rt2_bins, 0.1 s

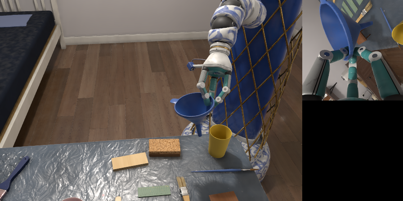R 650 154 251, 69 30 -66, -68 60 -43, 0, tips 0 -10 146, 5 4 146, -6 4 146. Camera 1243 419 732, -61 -51 -60, -64 77 0

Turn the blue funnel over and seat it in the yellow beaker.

0 115 133 126 122 126 133 242 128 128 128 128 128 128 128 128 128
